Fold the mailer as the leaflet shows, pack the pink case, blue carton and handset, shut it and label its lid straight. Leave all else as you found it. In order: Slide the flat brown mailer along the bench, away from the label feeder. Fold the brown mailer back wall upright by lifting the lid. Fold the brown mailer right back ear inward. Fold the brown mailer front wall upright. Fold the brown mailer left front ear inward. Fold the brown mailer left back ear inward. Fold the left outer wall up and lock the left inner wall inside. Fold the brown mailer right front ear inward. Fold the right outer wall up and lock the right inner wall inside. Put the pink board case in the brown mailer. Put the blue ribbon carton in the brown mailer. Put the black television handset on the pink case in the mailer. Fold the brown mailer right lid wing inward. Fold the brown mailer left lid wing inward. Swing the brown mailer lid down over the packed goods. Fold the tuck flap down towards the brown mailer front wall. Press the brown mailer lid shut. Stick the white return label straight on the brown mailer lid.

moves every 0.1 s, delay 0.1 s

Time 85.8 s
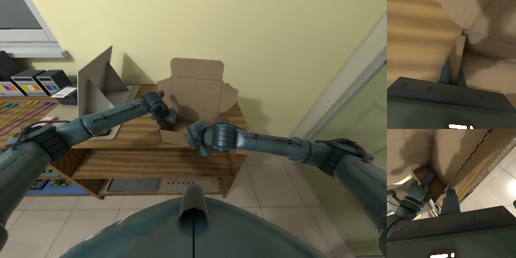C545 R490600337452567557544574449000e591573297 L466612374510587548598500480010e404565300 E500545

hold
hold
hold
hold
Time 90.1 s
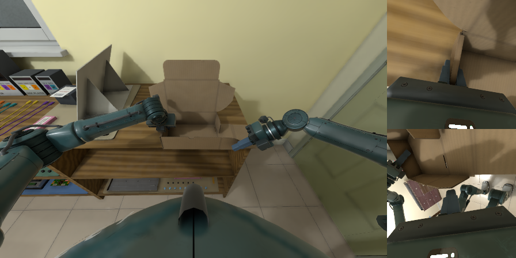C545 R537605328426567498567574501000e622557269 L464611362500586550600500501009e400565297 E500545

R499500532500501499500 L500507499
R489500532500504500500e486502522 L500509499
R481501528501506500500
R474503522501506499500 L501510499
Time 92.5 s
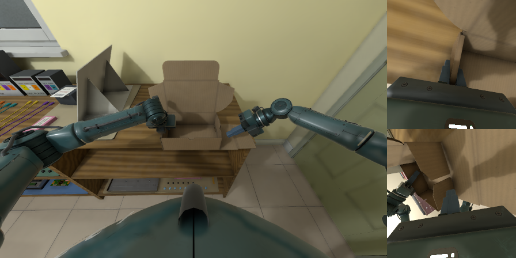C545 R534605346426567503567574497000e614560281 L464611362500586550600500502009e400566297 E500545

R508500487499500500540
R517499472499500500540
R526498460500500500540
R531498455500500500540
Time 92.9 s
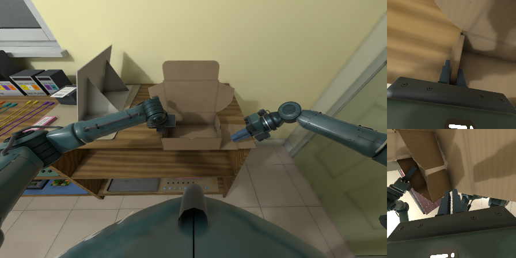C545 R539605337426567503567574497011e618559275 L464611362500586550600500502009e400566297 E500545

R535507462500504500540
R538518476500508499540
R541531491499513499540
R542540501499517498535
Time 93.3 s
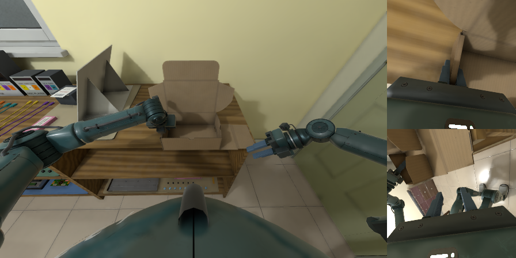C545 R557612323427568513567574489051e629552253 L464611362500586550600500502009e400566297 E500545

R542544506499518498500
R537543508499516498500
R519538514499509499500e496512510
R501530520500503499500e492518521
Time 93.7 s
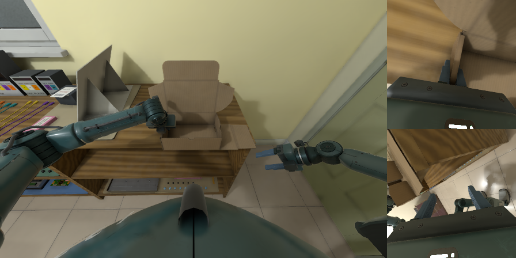C545 R571628326433569527564572474077e630552250 L464611362500586550600500502009e400566297 E500545

R492516523e492515520
R491505520
R494500512
R498500504
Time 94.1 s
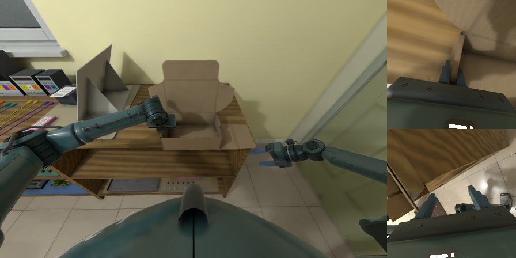C545 R568634335433569527564572473077e626559258 L464611362500586550600500502009e400566297 E500545

hold
hold
R501491501
R501480502
R501472503
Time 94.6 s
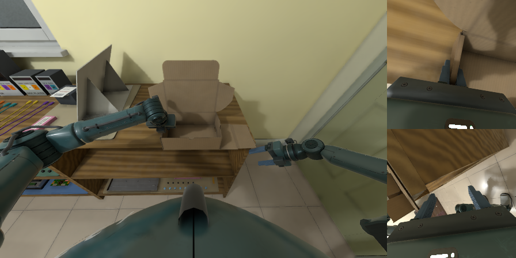C545 R568632335434570527564572473077e626558258 L464611362500586550600500502009e400566297 E500545

R500467504
R496465507
R492465509
R487467510500501501500
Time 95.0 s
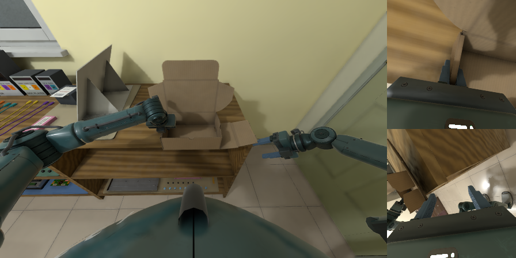C545 R568616337434570527565572473077e628552256 L464611362499586551600500503009e400566297 E500545

R484469510500502501500
R479472510500502500500
R475475509500502500500
R471479507500500500500
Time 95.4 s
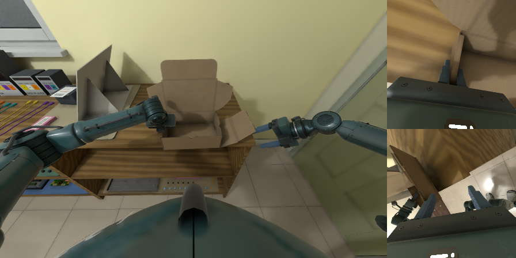C545 R562604341434570529564572472077e628551258 L464611362499586551600499504009e400566297 E500545

R468483504500497500500e494497518
R465488503499496501500e492499521
R464492502499496500500
R463495501499495499500
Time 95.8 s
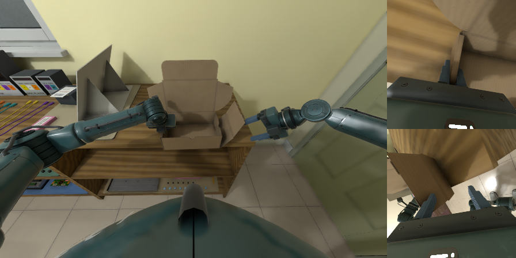C545 R548596342433569527564572474077e625550265 L464611362498586551600500504009e400566297 E500545

R463497501499493497500
R463500502498491492500
R465503502496488487489
R471506503495486481500
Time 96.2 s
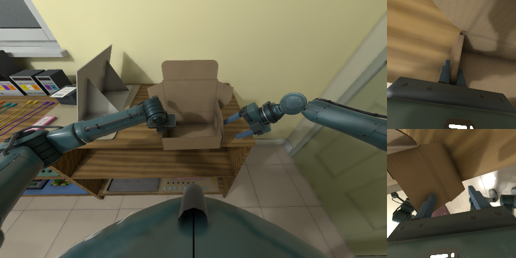C545 R530595342437576517573565481077e615552282 L464611362498586551600500503009e400566297 E500545

R479510504496486476482
R488514504497488472500e460483540
R495516504498489472500
R499514504499491476500
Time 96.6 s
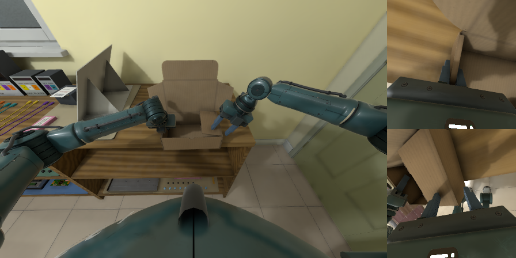C545 R523598344462592503592538493057e603548296 L464611362499586551600500503009e400566297 E500545

R501511503499494481500
R502506501499497489500
hold
hold
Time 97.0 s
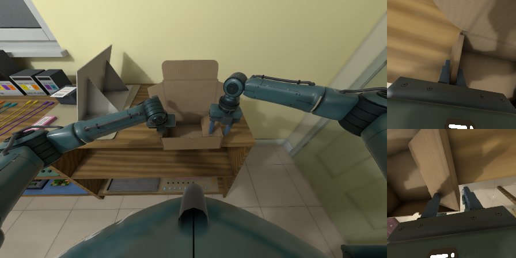C545 R523601345489599500599511502057e592544304 L464611362499586551600500503009e400566297 E500545

hold
R500504505503500498497
R500506510507500497500
R499506515511500497500
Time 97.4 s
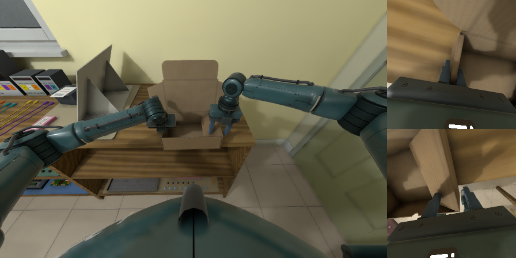C545 R522602345490600502599510503055e591543304 L464611362499586551600500503009e400566297 E500545

R499507518513500496500
R499507519514500496500
R499507519514500496483
R499508517513501497500
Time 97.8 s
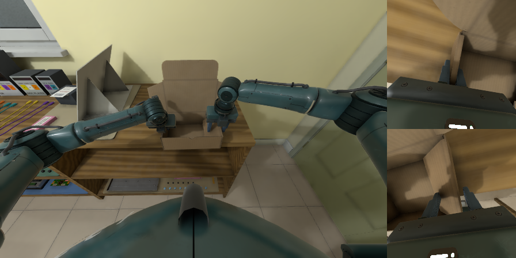C545 R521604352495598520600504504055e589543305 L464611362499586551600500503009e400566297 E500545

R500508516511501498500
R502507515510500499500e500500500
R503507514509500500500
R503507514508500500500
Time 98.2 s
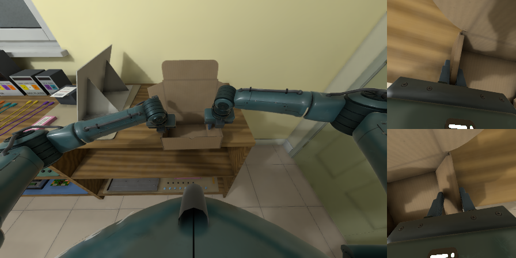C545 R521606358498593537600500504038e588544305 L464611362499586551600500503009e400566297 E500545

R502507514508500500500
R502506512507500500500
R502505509505500500500
R501503505503500500500
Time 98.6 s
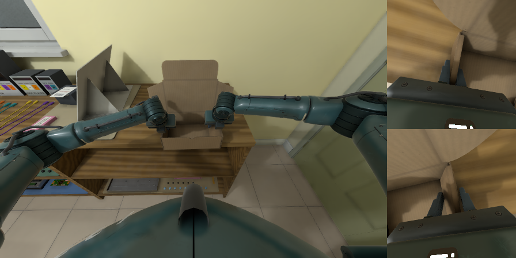C545 R522609364497588547600500505038e589546305 L464611362499586551600500503009e400566297 E500545

hold
hold
R501501501500500499462
R502501502
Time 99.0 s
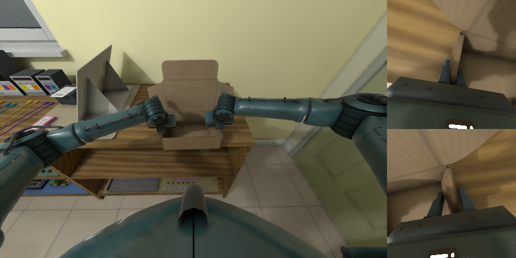C545 R522609365497587550600500505038e589547305 L464611362499586551600500503009e400566297 E500545

R503501502
R505501503500501500500
R506502503
R504503503
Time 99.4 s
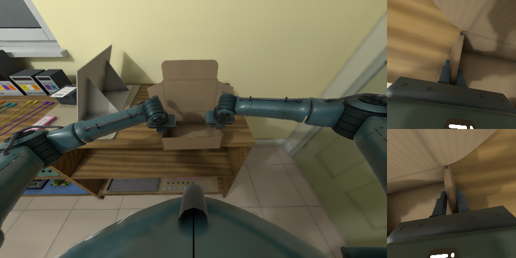C545 R523609365496587550600502504015e590547304 L464611362498586551600500504009e400566297 E500545

R501504502 L501510499499502500500
R502504503
hold
hold
hold
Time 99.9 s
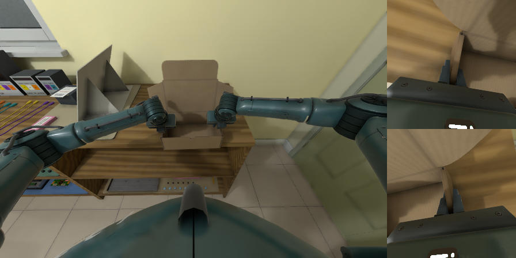C545 R524609366498587550600500504009e590546304 L464611362499586551600500504009e400566297 E500545

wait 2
R502506503500500500507
R502509503
R502513503
R502517502
R502520501
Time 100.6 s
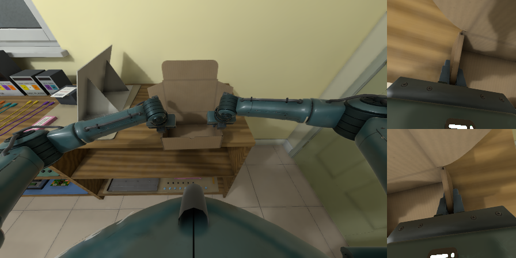C545 R524610366497586551600500505010e590547305 L464611362499586551600499504009e400566297 E500545

R502521501
R502522501
R502523501
R502523501
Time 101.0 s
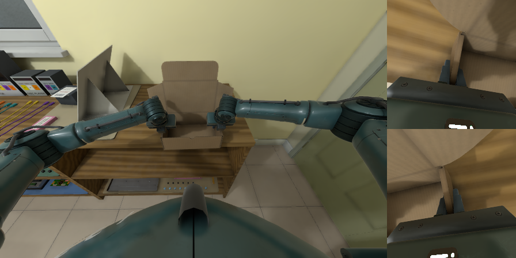C545 R524612366497587550600501504010e590549305 L464611362499586551600500504009e400566298 E500545

hold
hold
hold
hold
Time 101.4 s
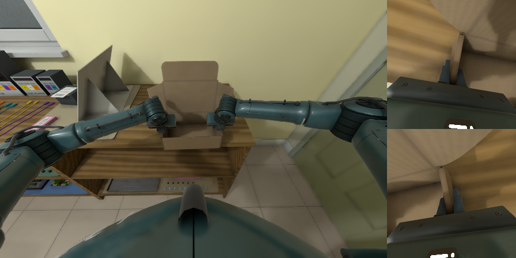C545 R524612366497587549600501504009e590549305 L464611362499586551600500504009e400566298 E500545

hold
hold
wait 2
R502517501e499503500 L501507499
R502512501 L501505500499501500500
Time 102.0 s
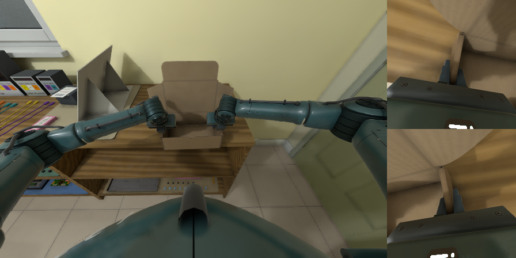C545 R524612366497587549600501504009e590548305 L464611362499586551600500504009e400566297 E500545

R504507502500500500500 L503503502
R508502505 L507500505500500500500
R516500510 L515500510500501500500
R521500513501501500500 L521500514
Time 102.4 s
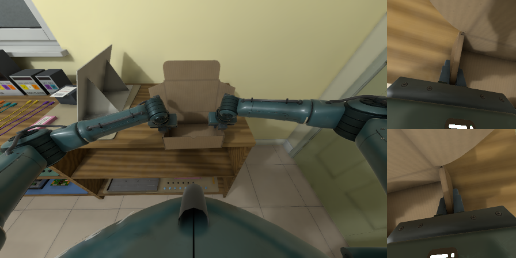C545 R526612366497587549600500504009e591547304 L466611363499586551600500504009e402566297 E500545

R523500514501501500500 L522500516
R523500513501502500500 L522500516500502500500e523496512
R523501513 L522501515e522495511
R522501513501501500500 L522501514
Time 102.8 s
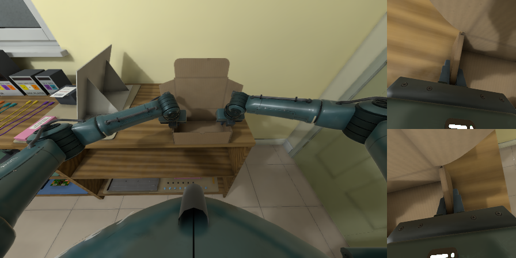C545 R536612372498587549600501503009e595547301 L476611369499586551600500502009e411566302 E500545

R520501512501501500500 L519501513500501500500
R515501509 L514500510
R508501505 L507500505500501500500
hold
